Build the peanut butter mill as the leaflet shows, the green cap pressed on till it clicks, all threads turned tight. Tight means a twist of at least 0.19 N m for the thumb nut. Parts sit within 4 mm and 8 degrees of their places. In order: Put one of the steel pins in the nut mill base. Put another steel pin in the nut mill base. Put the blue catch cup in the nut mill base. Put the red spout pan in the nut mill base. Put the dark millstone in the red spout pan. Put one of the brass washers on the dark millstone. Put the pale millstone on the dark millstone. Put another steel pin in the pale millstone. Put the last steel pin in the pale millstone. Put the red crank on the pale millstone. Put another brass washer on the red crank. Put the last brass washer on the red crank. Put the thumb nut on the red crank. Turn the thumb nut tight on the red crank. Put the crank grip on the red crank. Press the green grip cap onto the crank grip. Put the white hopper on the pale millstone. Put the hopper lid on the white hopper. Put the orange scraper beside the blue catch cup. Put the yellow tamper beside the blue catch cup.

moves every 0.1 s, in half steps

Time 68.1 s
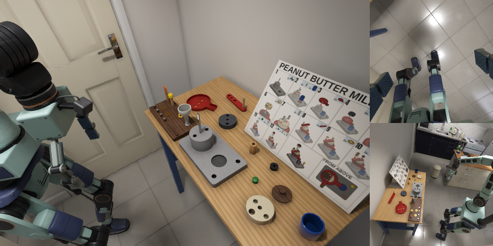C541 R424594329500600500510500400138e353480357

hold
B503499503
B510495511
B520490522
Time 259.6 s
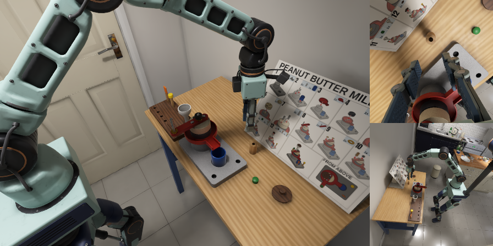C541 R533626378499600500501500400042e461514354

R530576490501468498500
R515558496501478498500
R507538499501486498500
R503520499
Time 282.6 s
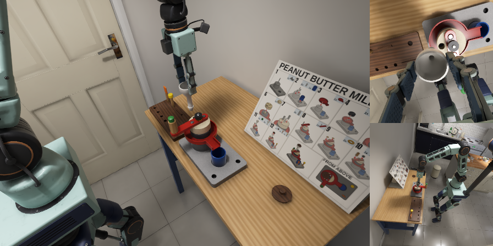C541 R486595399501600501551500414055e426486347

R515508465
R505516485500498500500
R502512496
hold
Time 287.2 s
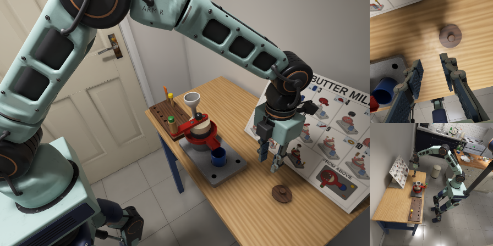C541 R541632341499600500549500413035e468514334

R544562453
R536552464499502497500
R522536480
R510522489
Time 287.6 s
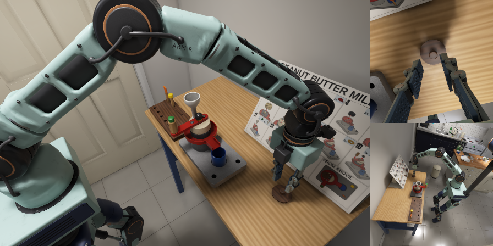C541 R549643333500600500548500413035e476525331

R504510496
hold
hold
hold
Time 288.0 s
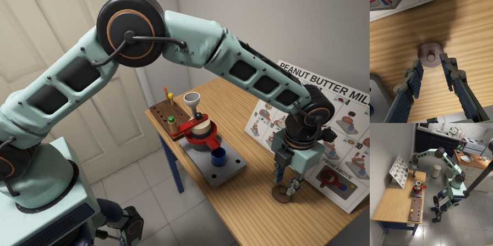C541 R549644332500600500548500413035e476526330

R499512502
R500526500
R500536500500498500500
R500538500
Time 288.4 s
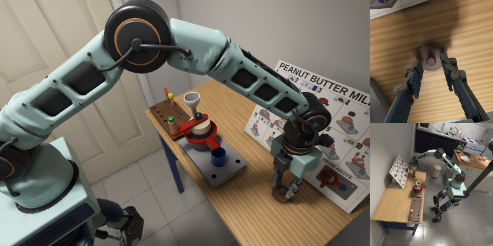C541 R549650332500600500549500413035e477529330

R500530500
R500518500
R500508500
hold
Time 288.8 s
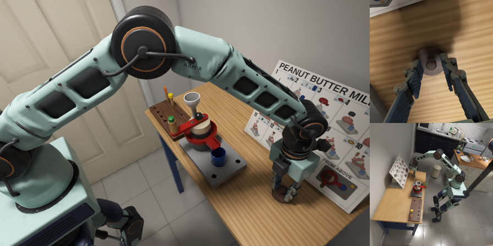C541 R549654332500600500549500413035e479531330

hold
R500498500500500500477
hold
hold
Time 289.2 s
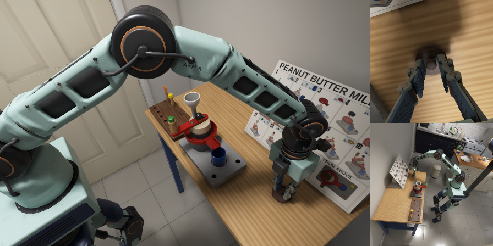C541 R549654332500600500549500413019e479531330

hold
hold
hold
R500500500500500500494
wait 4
R498486504
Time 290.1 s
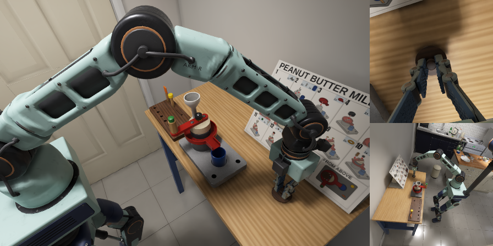C541 R549654332500600500549500413016e479531330

R491470509
R476448526
R459436542
R448428554
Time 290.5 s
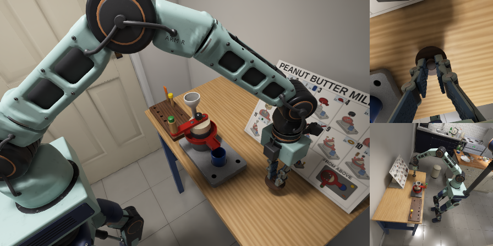C541 R543642339501600500549499413016e473521333

R441428560
R440430561
R440430561
R442430562501498503500
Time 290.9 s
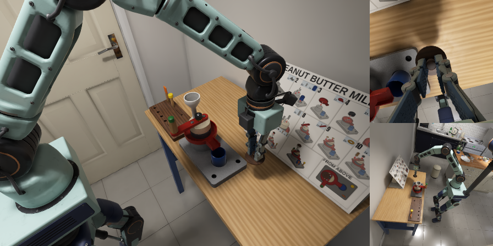C541 R530627352501600500549499413016e461507339

R442430562
R442432562
R442430562
R440430561499498502500
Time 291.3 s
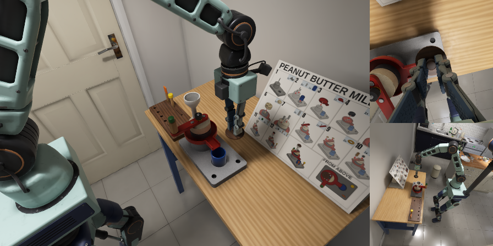C541 R517611365501600500550499413016e447496342

R440430561
R442430562
R442432562
R440434561
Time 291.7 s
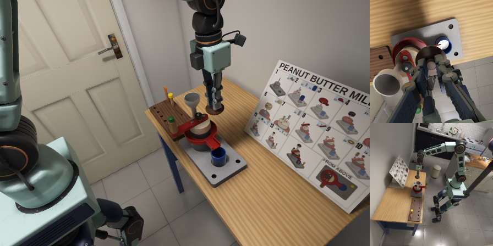C541 R504596378501600500551499414016e434488343

R440436561
R441448564500498500500
R444466561
R455496549
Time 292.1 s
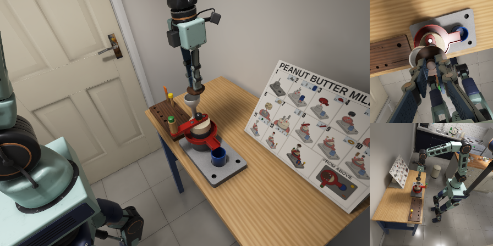C541 R491587392501600499551499414016e425485343

R469522531
R483532516
R495526506
R499514502
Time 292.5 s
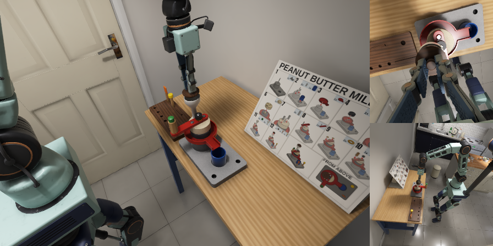C541 R488592395501600499551499414016e425485345

hold
hold
hold
R501502498
R501506498
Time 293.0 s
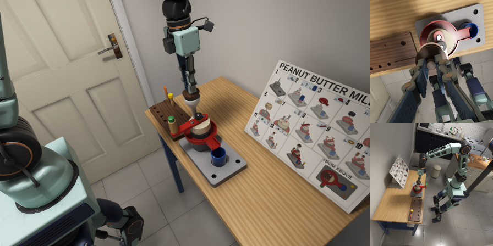C541 R488593395501600500551499414016e425485345

R501510498
R500510500
R500510500
R500510500
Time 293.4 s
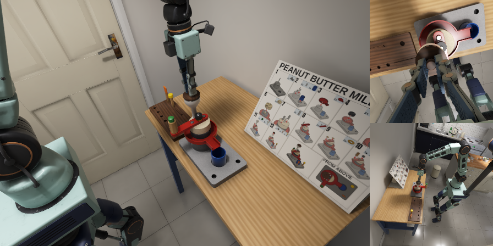C541 R488595395501600500551499414016e426486346

R500510500
R500510500
R500508500
hold
hold
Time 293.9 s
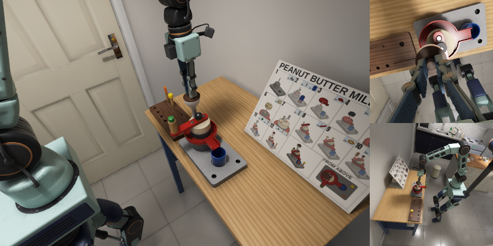C541 R488597395501600500551499414016e426486346

R500502500500500500510
hold
hold
hold
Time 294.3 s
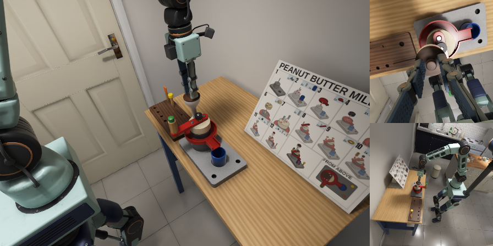C541 R488597395501600500551499414026e426486346

R500492500
R502478501
R499454506500494500500
R494430512500484500500
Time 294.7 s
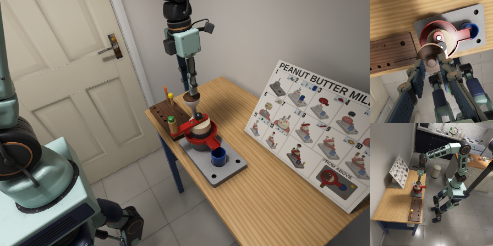C541 R488592395501600500553499415026e425485345

R484430532500474500500
R473452558500466500500
R464486580499460502497
R457516590499456502500
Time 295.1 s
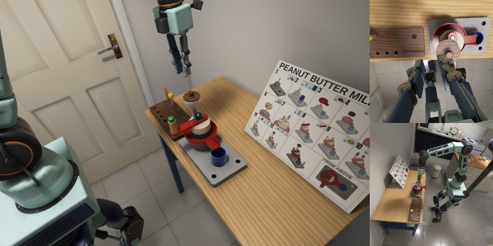C541 R482581406501600500572499430026e423485347

R456536592500452500500
R457546590502448501500
R456554587502446501500
R458560587502444501500
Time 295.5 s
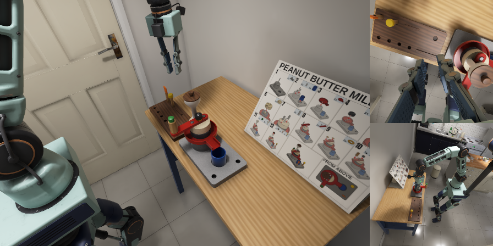C541 R473591426500600500592500462023e427491357

R459560585502444501500
R460560583503444499500
R460562583503446499500
R460562583500448500500
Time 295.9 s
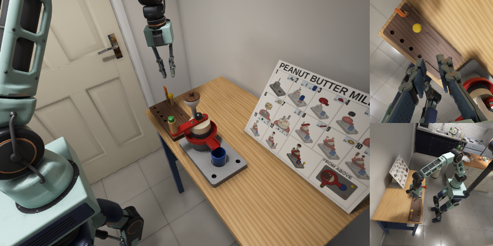C541 R464604444500600500600500503023e431500370

R460562583500450500500
R460562583503454499500
R462558575503462499500
R471552562503470499500
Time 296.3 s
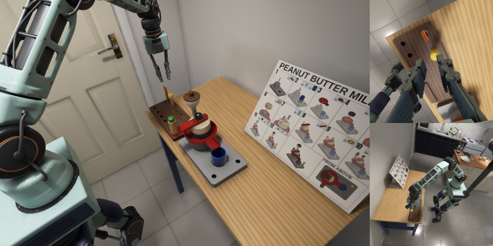C541 R455617461500600499593500536023e432514383

R480542544502478501500
R490528524502488501500
R494516512503494499500
hold
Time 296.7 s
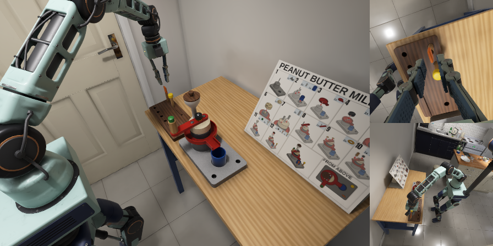C541 R452624468500600500588500547023e432521389

R500502500500500500500
hold
R501500498
hold
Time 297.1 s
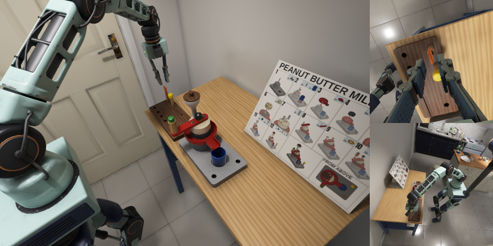C541 R452624468500600500588500547023e432521389

R500502500
R500516500
R498532499
R498546499
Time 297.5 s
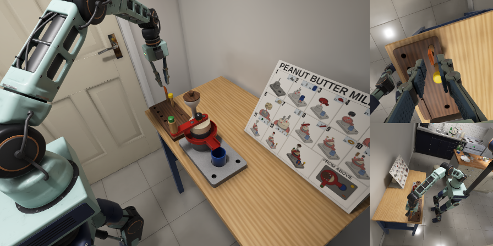C541 R452628468500600500588500547023e432523389

R500548500
R502540501
R500526500
R500510500
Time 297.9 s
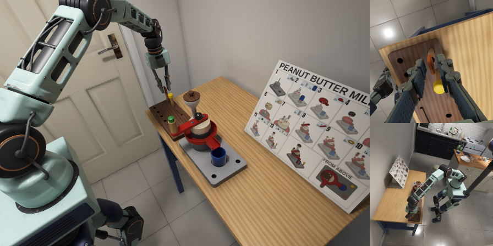C541 R452636468500600500588500547023e433527391

hold
hold
R500500500500500500477
R500500500
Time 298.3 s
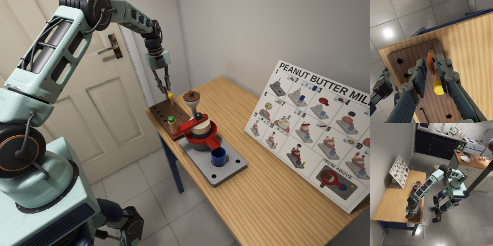C541 R452637468500600500588500547016e433527391

hold
hold
hold
hold
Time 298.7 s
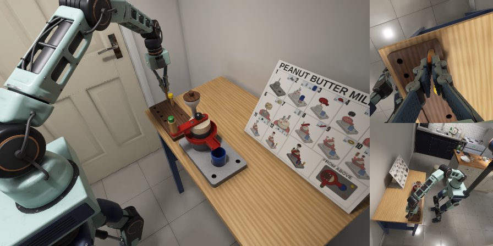C541 R452637468500600500588500547005e433527391

hold
hold
R500484500
R500464500
R502434496
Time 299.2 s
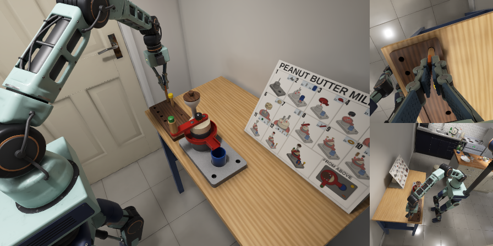C541 R452631468500600500588500547005e433525391

R505410491
R507396477
R510398462
R515406447
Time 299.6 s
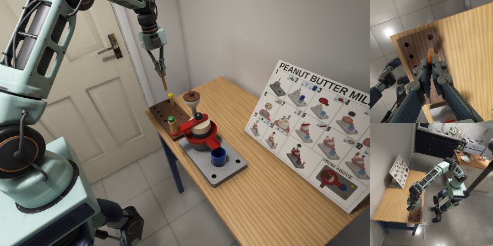C541 R454610462500600501588499547005e432513383

R519416431
R521432414
R519446404
R517460396497498501500
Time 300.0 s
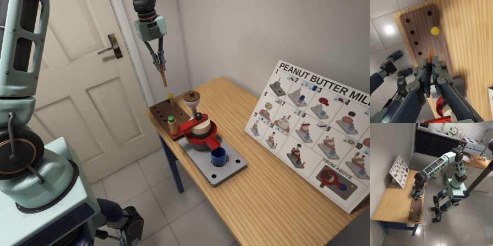C541 R458596443500600501588499547005e430498366

R514472393
R509484390
R504490386
R499496387
